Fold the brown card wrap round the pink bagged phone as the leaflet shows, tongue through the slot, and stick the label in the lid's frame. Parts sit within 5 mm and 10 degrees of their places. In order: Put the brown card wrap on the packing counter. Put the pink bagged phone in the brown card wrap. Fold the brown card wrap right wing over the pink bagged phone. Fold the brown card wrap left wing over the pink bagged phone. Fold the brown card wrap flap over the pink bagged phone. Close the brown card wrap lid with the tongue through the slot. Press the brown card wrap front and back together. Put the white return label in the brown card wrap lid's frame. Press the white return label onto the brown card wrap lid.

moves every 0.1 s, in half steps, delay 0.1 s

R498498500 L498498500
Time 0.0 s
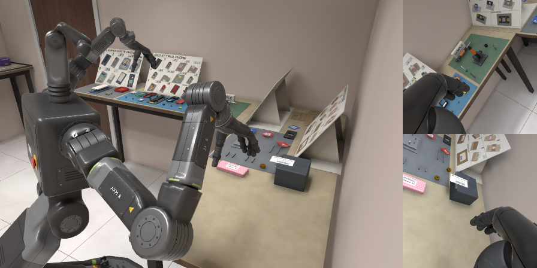C525 R521598424500600500580500560096t515488623i521606624m504606625r487607622l472604602e481604356 L428577606500600500420500440096t515512623i521394624m504394625r487393622l472396602e348578586

Rm500498500
Ri498500500m500481499r500489501l500498501
Ri496500500m500456485r500458494l502476507
Ri495500500m502445462r502437467l506446496
Rm502459456r503449447l507439468
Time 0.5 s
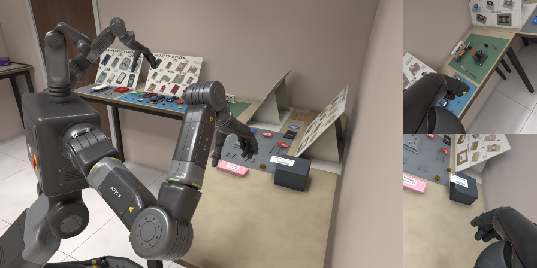C525 R521598424500600500580500560080t515488623i517606624m504561609r488563614l474577609e481604356 L428577606500600500420500440096t515512623i521394624m504394625r487393622l472396602e348578586

Ri498500500m502482469r502477457l505461455
Rl501489465
Rm500499494r500500496l500500486
Ri500499500m500500495r500501495l500501494
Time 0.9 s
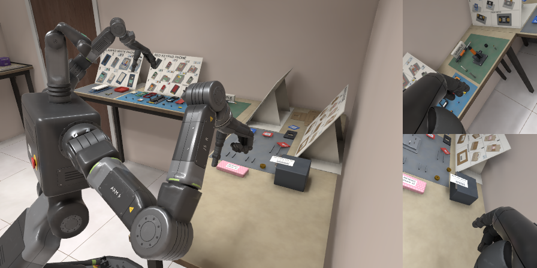C525 R521598424500600500580500560072t515488623i516605624m506543578r490540571l478538563e481604356 L428577606500600500420500440096t515512623i521394624m504394625r487393622l472396602e348578586

R502512501t500506501i500494501l501501496
R509532504t500511501i500491501
R516552509t500508501i500491501r500500499
R521564511t500506500
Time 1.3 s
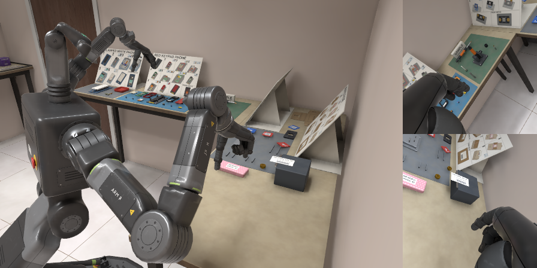C525 R523604424500600500580500561058t515497624i516596625m506544574r490541566l479539560e481609357 L428577606500600500420500440096t515512623i521394624m504394625r487393622l472396602e348578586

R524572513t500505501i500494501r500500499
R526572514t500502500i499500500r500499500
R531568519500514498500
R538564522500534498500
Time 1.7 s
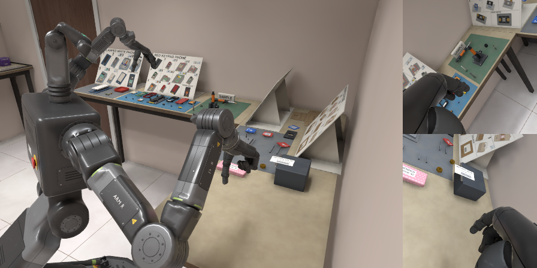C525 R528618428500600500581500558053t515500625i515593626m506543574r490540566l479539559e479617359 L428577606500600500420500440096t515512623i521394624m504394625r487393622l472396602e348578586

R540550523500546498500
R538528524500546498500r500501500e519436494
R538514522501544498500e528436506
R539506518501544498500e535480529
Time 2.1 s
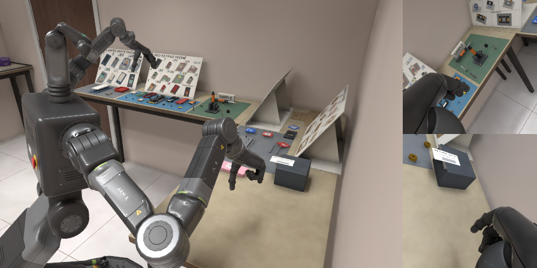C525 R536626432500600499595500531054t515500624i515594625m506543574r490540566l479539559e482608359 L428577606500600500420500440096t515512623i521394624m504394625r487393622l472396602e348578586

R539494520501544498500
R538480522501544498500
R538472522500544498500 L500500500
R543462525500554500500e559510595
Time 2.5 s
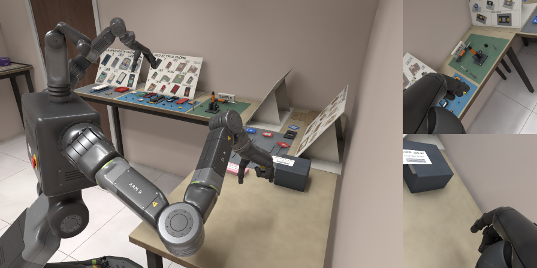C525 R545624436501600500600499500054t515500624i515594625m506543574r490540566l479539559e492614372 L429577606500600500420500440096t515512623i521394624m504394625r487393622l472396602e348578586

R546454528500560500500e561474593
R539452528500556498500e550432564
R534458521497548497500e535406535
R530462514500544498500e524398525
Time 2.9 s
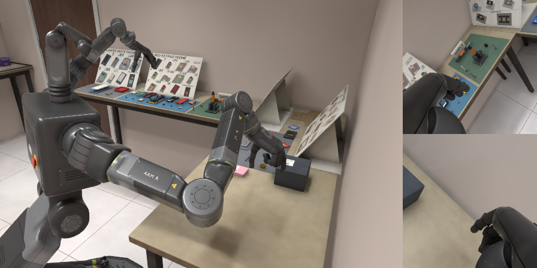C525 R553616442501600499593499463054t515500624i515594625m506543574r490540566l479539559e502603386 L429577606500600500420500440096t515512623i521394624m504394625r487393622l472396602e348578586

R529466512500542498500e520404532
R528468514500536498500e514418536
R518478508500524498500e508448527
R507488503e503478512
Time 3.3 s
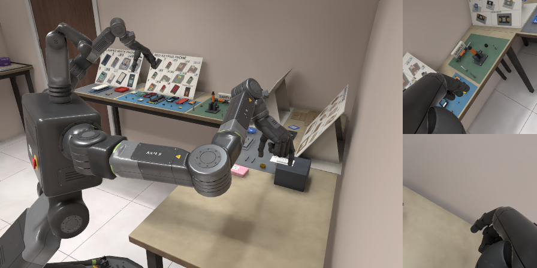C525 R559610445501600498581498441054t515500624i515594625m506543574r490540566l479539559e505587392 L429577606500600500420500440096t515512623i521394624m504394625r487393622l472396602e348578586

Re500496502
hold
hold
hold
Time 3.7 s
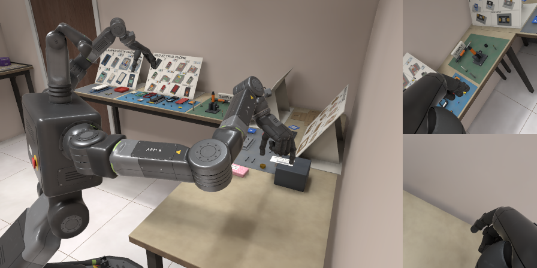C525 R559610445502600498580498440054t515500624i515594625m506543574r490540566l479539559e505586392 L429577606500600500420500440096t515512623i521394624m504394625r487393622l472396602e348578586

hold
R496496499
hold
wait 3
B503500501
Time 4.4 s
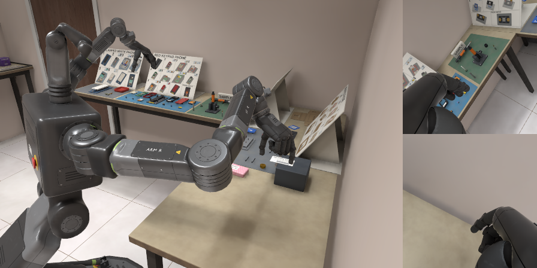C525 R558609445502600498580498440054t515500624i515594625m506543574r490540566l479539559e505586392 L429577606500600500420500440096t515512623i521394624m504394625r487393622l472396602e348578586

B507501502
B513503503
B519504504
B525505506
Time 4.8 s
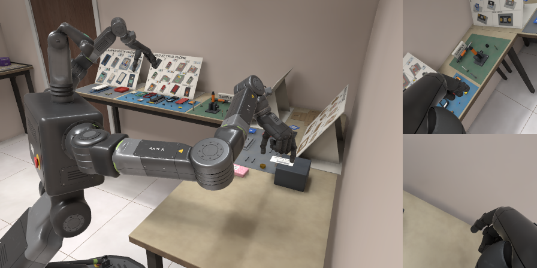C525 R561609448502600499581498441054t515500624i515594625m506543574r490540566l479539559e509586397 L430577609500600500421500439096t515512623i521394624m504394625r487393622l472396602e351578589

B530506508
B535507509
B540508510
B544508510
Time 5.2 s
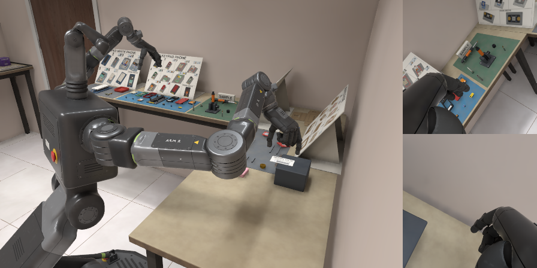C525 R571609464502600499582498443054t515500624i515594625m506543574r490540566l479539559e521586412 L436577621500600500422500437096t515512623i521394624m504394625r487393622l472396602e357578600

B549509512
B552511513
B555511513
B558512514
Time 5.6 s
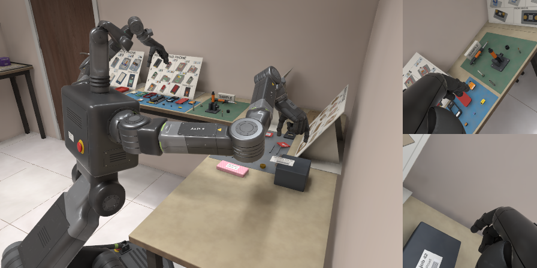C525 R585610487502600499584498446054t515500624i515594625m506543574r490540566l479539559e537586434 L444577639500600500425500434096t515512623i521394624m504394625r487393622l472396602e367578616

B561512515
B562512515
B564513516
B564513516
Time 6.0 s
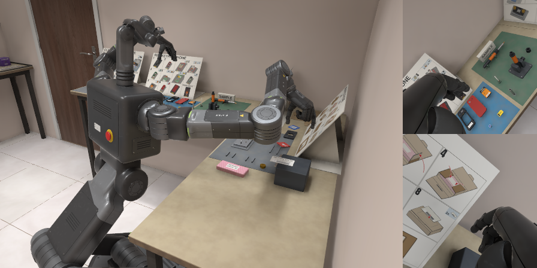C525 R601610517502600499586498450054t515500624i515594625m506543574r490540566l479539559e556586463 L454577663500600500428500431096t515512623i521394624m504394625r487393622l472396602e377578636

B565513516
B564513516
B564513516
B563513515
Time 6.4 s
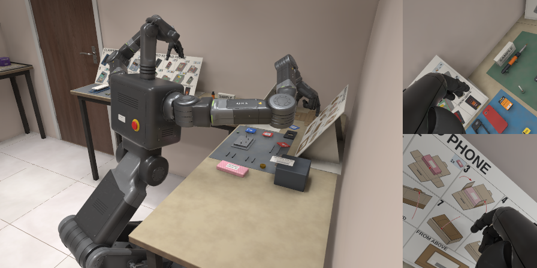C525 R617610550502600499589498454054t515500624i515594625m506543574r490540566l479539559e575586493 L462577688500600500431500427096t515512623i521394624m504394625r487393622l472396602e387578658

B561513515
B559512515
B556511514
B553510512
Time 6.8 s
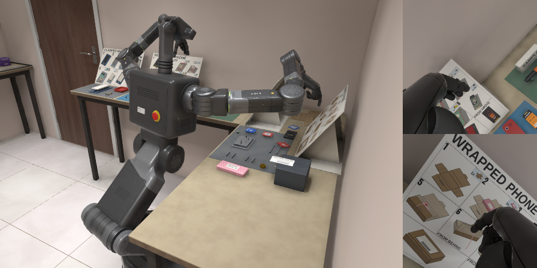C525 R630610581502600499591498458054t515500624i515594625m506543574r490540566l479539559e590586522 L469578712500600500435500424096t515512623i521394624m504394625r487393622l472396602e396578678

B550510512
B545509511
B541508510
L497496495 B537507509
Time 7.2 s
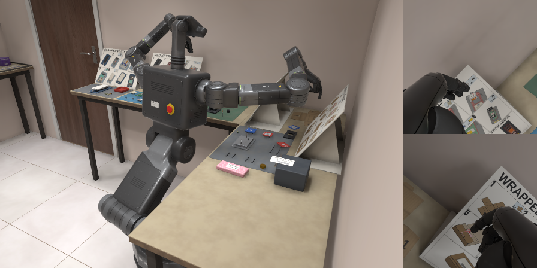C525 R639610606502600499592498462054t515500624i515594625m506543574r490540566l479539559e602586544 L474577731500600500437500422096t515512623i521394624m504394625r487393622l472396602e402578694

B531506508
B527505507
B521504505
B515503504
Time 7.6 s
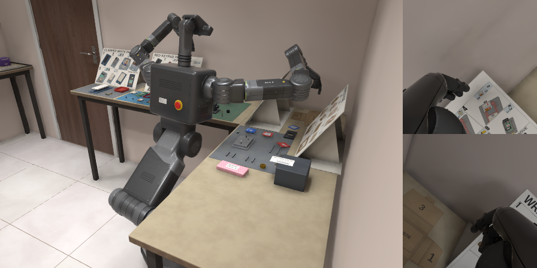C525 R645609622502600499593498464054t515500624i515594625m506543574r490540566l479539559e608586558 L477577743500600500439500421096t515512623i521394624m504394625r487393622l472396602e405578703

B510502502
hold
hold
hold
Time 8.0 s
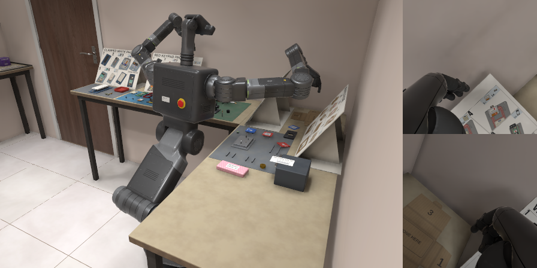C525 R646609626502600499593498464054t515500624i515594625m506543574r490540566l479539559e609586561 L477577746500600500440500420096t515512623i521394624m504394625r487393622l472396602e405578705

hold
hold
R509522494499502502500t500503500i501498500
R515546484497502503500t500505499i501495499
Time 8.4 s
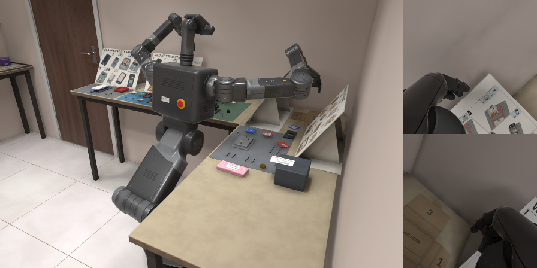C525 R646610626502600499593498464054t515500624i515594625m506543574r490540566l479539559e609587561 L478577746500600500439500420096t515512623i521394624m504394625r487393622l472396602e406578705

R521568475497504505500i500496499
R524578472497506505500t500511500i500489500m500500499r500500499l500500499
R525588474495506505500t500500499i500499499m500500501r500500499l500499500
R520588479495506505500t498499499i500501499r500499500
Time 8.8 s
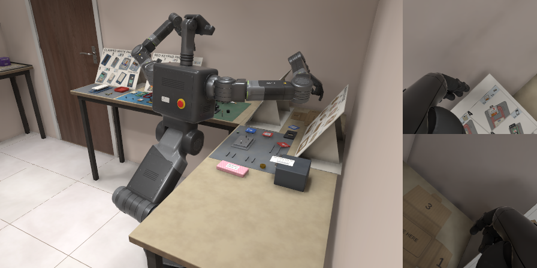C525 R651624621498600496592500461041t515508624i515585625m506544574r490540566l479539559e609593557 L478577746500600500439500420096t515512623i521394624m504394625r487393622l472396602e406578705

R510590483495504505500t498496499m500500501r500500501l500500501e499522494
R505588486495504505500
R500574490497504505500
R499558494497504505500
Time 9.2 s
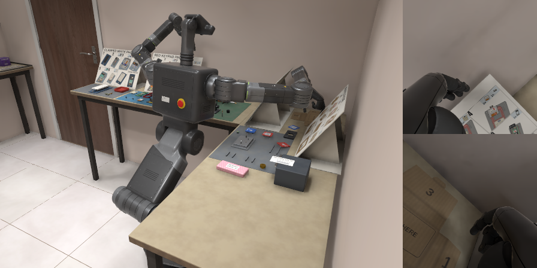C525 R653642618494600492591502458046t514505623i515589624m506543575r490540567l478539560e609597556 L478577746500600500440500420096t515512623i521394624m504394625r487393622l472396602e405578705

R497530497t501499500
R498508499500500500500r500500499
R498498499
Rt501500500
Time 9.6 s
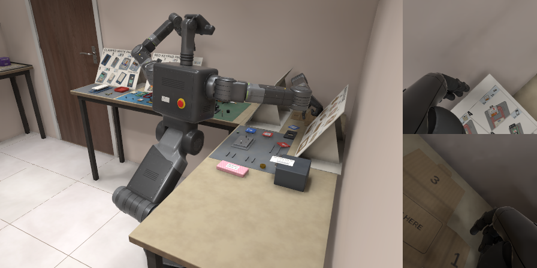C525 R653648617492599492590503457047t514504623i515589624m506543575r490540566l478539560e609599556 L478577746500600500440500420096t515512623i521394624m504394625r487393622l472396602e405578705

hold
R500504500502500500500
R500514502505500497500
R500522500505500495500
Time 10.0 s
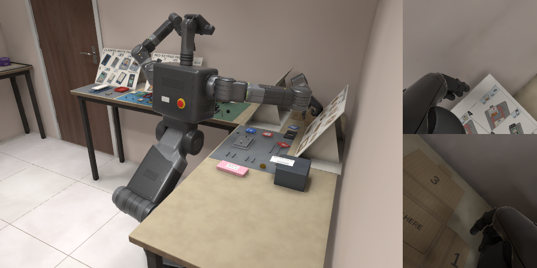C525 R653649618493599493590503457046t515505623i515589624m506543575r490540566l478539560e608599556 L478577746500600500440500420096t515512623i521394624m504394625r487393622l472396602e405578705

R498524500503500493500
R498522499
R498514500499500496500
R498510500
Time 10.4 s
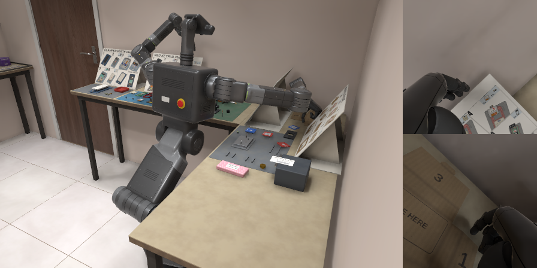C525 R653654618496600494590501457046t515505623i515589624m506543575r490540566l478539560e608601556 L478577746500600500440500420096t515512623i521394624m504394625r487393622l472396602e405578705

R498508499
R500506498t497500500
R500506498 L500498498
hold
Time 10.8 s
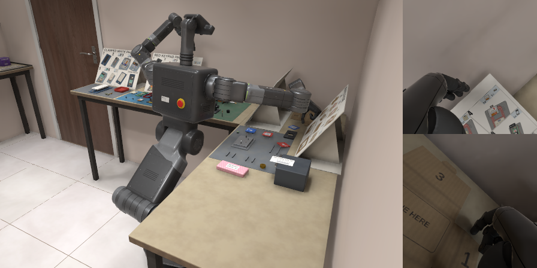C525 R653655618497600494590500457046t515505623i515589624m506543575r490540566l478539560e608602556 L477577746500600500439500420096t515512623i521394624m504394625r487393622l472396602e405578705

Rt497500500
hold
Rt501501498i501497496
R499508496t501503497i500497499
R499510496t502507501i501493500m500500498r500500499l500500499
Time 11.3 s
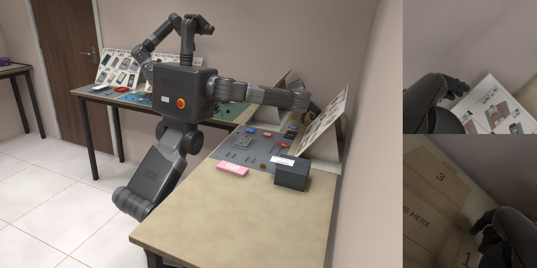C525 R653655618497600494590500457045t514505621i515586621m506543575r490540566l478539560e608602556 L477577746500600500440500420096t515512623i521394624m504394625r487393622l472396602e406578705

Rt502515499i501488498m500500497r500500497l501500497
R499512496t502517498i502485497m500500497
R501516496i501489497m500500497r500500497l501501497
Rm500500497r500500497l501500497
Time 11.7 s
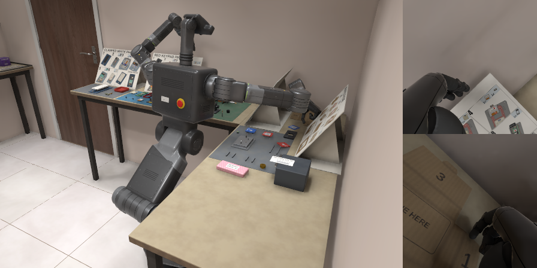C525 R653655619497600495590501457035t514512621i516580620m506544571r490540563l479539557e608602556 L477577746500600500439500420096t515512623i521394624m504394625r487393622l472396602e405578705

Rt502511498m500500497l501500498
R503516493m500500497r500500497l500500498
Ri501489498m500500497l500500498
Rm500500497r500501497l500500498
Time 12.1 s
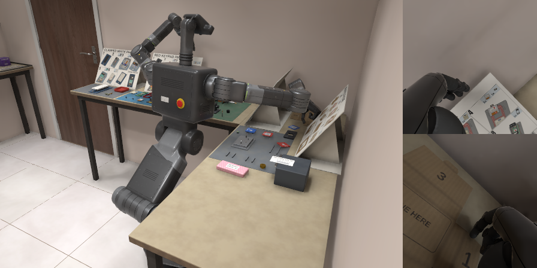C525 R652655619496600495590501457034t515513621i515581620m506544567r490540560l479540554e608602556 L477577746500600500440500420096t515512623i521394624m504394625r487393622l472396602e405578705

R504516493
Rt501509498m501500497r500501498l500501498
hold
R504514493
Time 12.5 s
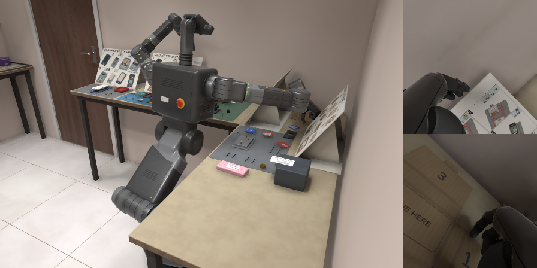C525 R652655619496600495590502457034t515514622i515581620m507544564r490541557l479541552e608602556 L477577746500600500440500420096t515512623i521394624m504394625r487393622l472396602e406578705

R503508495t501510498i501490499m500501499r499501499l500501499
R503504495
R503498497
R503490497r500502499
R501482498500500498500
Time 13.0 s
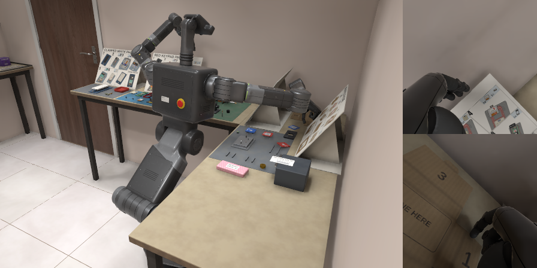C525 R653655619496600494590501457034t515514622i515582621m507545563r490542556l478541551e608602556 L478577746500600500439500420096t515512623i521394624m504394625r487393622l472396602e406578705

R500474500501500498500
R500472500504500499500
R502466500
R503458497504500501500e503478493
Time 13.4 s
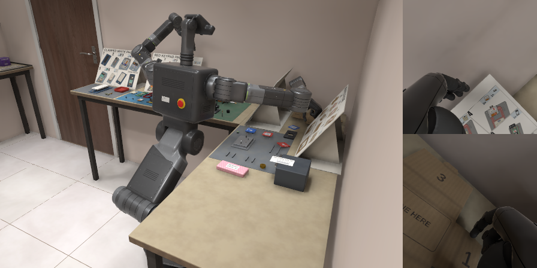C525 R653650619497600496590501457034t515515622i515582621m507545563r490543556l478541551e608600555 L478577746500600500439500420096t515512623i521394624m504394625r487393622l472396602e405578705

R502454500507500503500e503476493
R502452500507500503500e501484494
R502450500507500503500
R503454497506500501500
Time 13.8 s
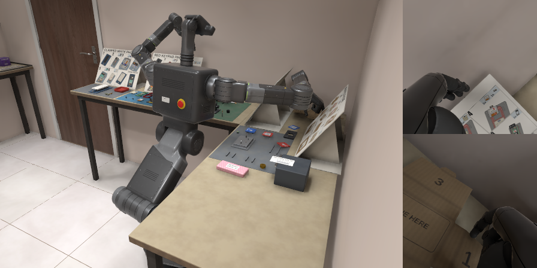C525 R654641619495600499590504457033t515515622i515582621m507545563r490543556l478541551e609596554 L478577746500600500439500420096t515512623i521394624m504394625r487393622l472396602e406578705

R501466498
R500482498502500500500
hold
hold
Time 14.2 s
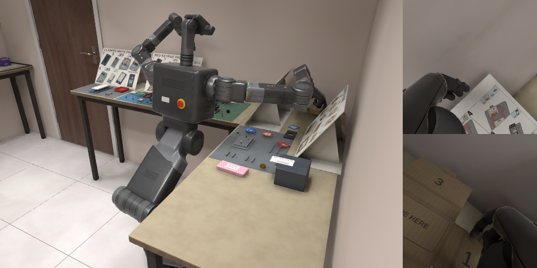C525 R654636619495600502590505457033t515515622i515582621m507545563r490543556l478541551e609595554 L478577746500600500440500420096t515512623i521394624m504394625r487393622l472396602e406578705

hold
R498462499504500499500
R496422499507500496500
R495386497509500496500i501488498
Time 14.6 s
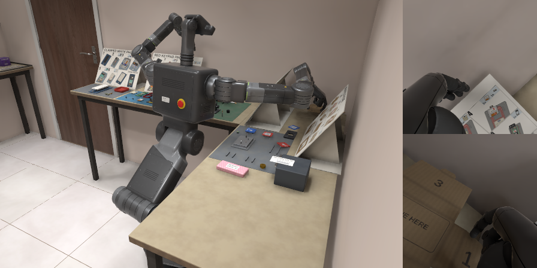C525 R654629619496600504590505458033t515515622i515582621m507545563r490543556l478541551e609593553 L478577746500600500439500420096t515512623i521394624m504394625r487393622l472396602e406578705

R493374496509500496500e500458502
R493366496509500496500 L498498499
R491366496509498496500
R490366494507498496500e496448517
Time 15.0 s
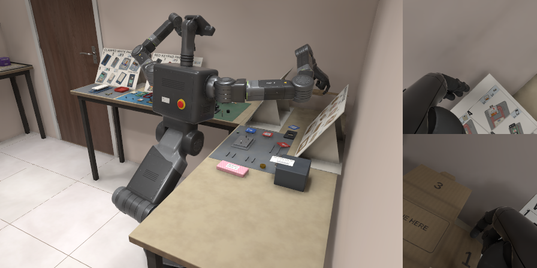C525 R653603619499599511591505458033t515515622i515582621m507545563r490543556l478541551e609585555 L478577746500600500440500420096t515512623i521394624m504394625r487393622l472396602e406578705

R486368493505498497500
R475368491505494497500e482404500
R459380493504488499500e474400487
R429400496502478500500e471416472
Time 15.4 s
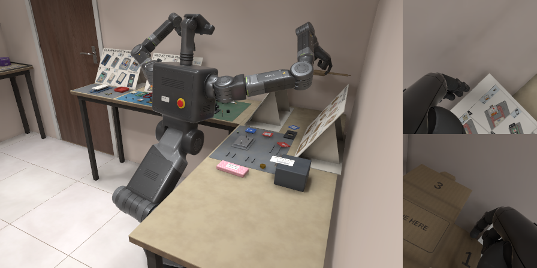C525 R649578618500599514593505463033t515515622i515582621m507545563r490543556l478541551e605569555 L477578746500600500440500420096t515512623i521394624m504394625r487393622l472396602e406578705

R398426501502466500500t499508498i502488498e474444461
R376464506500456500500e479468454
R372486513500452500500e480472457
R371502528500452500500e483476473
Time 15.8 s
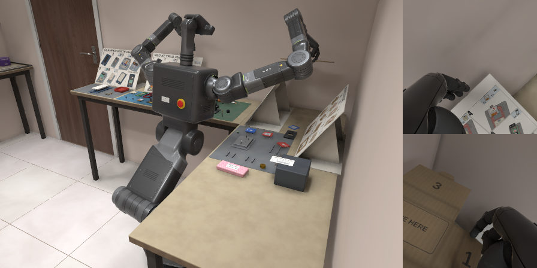C525 R626568619497599514599505489033t514515622i515582621m507545563r490543556l478541551e601559547 L477577746500600500439500420096t515512623i521394624m504394625r487393622l472396602e406578705

R374506542500452502500e491482496
R377508553500452502500e496484517
R381506563500452502500e497480531
R384506568500452502500e496476544
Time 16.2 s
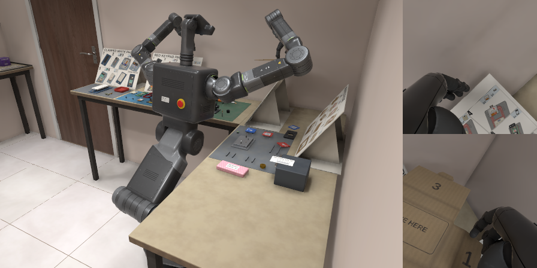C525 R601570629493599512597504522033t514515622i515582621m507545563r490543556l478541551e599555549 L477577746500600500439500420096t515512623i521394624m504394625r487393622l472396602e406578705

R388506573500454502500e494472553
R389508577500454502500
R391508581502456501500
R394508582502456501500t501508498
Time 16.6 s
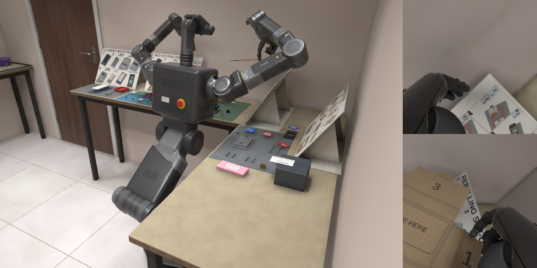C525 R579571644489599509586505551033t514515622i515582621m507545563r490543556l478541551e597549561 L477577746500600500440500420096t515512623i521394624m504394625r487393622l472396602e406578705

R394508582500456502500e484476580
R394506582500456502500e478478583
R397506579502458501500e480492589
R411506568502464501500e484500580
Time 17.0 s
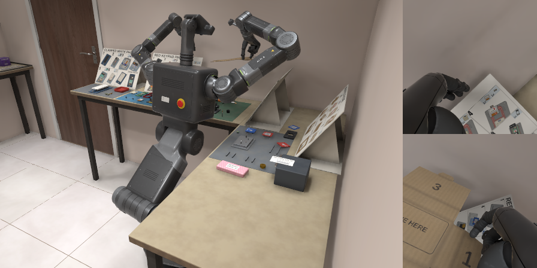C525 R558573660487599504567505574033t514515622i515582621m507545563r490543556l478541551e593545578 L477577746500600500440500420096t515512623i521394624m504394625r487393622l472396602e406578705

R432504551502472501500e485502561
R463502525502484501500e491500531
R487500507
hold
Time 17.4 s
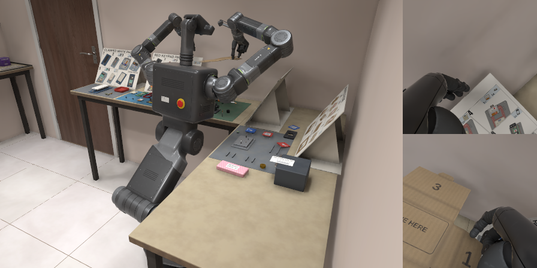C525 R548574668486599503557505582033t514515622i515582621m507545563r490543556l478541551e591545586 L477577746500600500440500420096t515512623i521394624m504394625r487393622l472396602e406578705

hold
hold
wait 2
R501498496
hold
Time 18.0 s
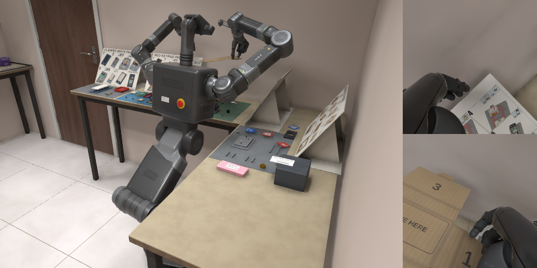C525 R549574668486599503557505582033t514515622i515582621m507545563r490543556l478541551e591545586 L477577746500600500439500420096t515512623i521394624m504394625r487393622l472396602e406578705

hold
hold
hold
B495499496
B486497488
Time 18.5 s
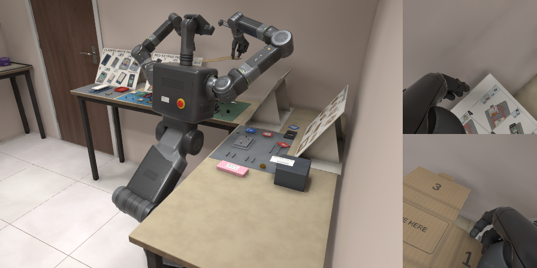C525 R549574667486599503557505582033t514515622i515582621m507545563r490543556l478541551e591545585 L478578746500600500439500421096t515512623i521394624m504394625r487393622l472396602e406578705

B475494479
B465492471
Rt502508498 B457490465
B449489458
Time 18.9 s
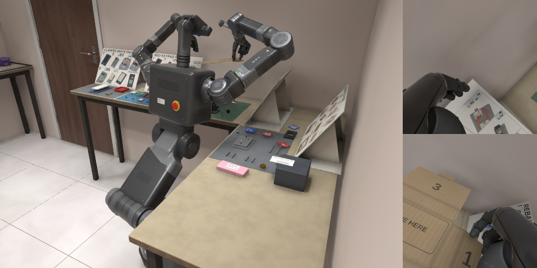C525 R549574647486599505564505577033t515515622i515582621m507545563r490543556l478541551e584545561 L484577732500600500433500426096t515512623i521394624m504394625r487393622l472396602e409578697

B443489454
B438488449
B435487446
B435487446
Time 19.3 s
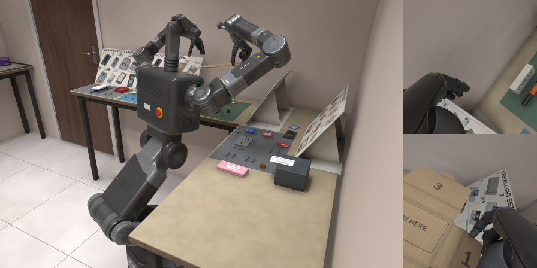C525 R544574611487599507575505566034t516515622i515582621m507545563r490543556l478541551e566545522 L493577705500600500422500437096t515512623i521394624m504394625r487393622l472396602e414578682

B435487447
B438488448
B440488450
Rt499509498 B446489456
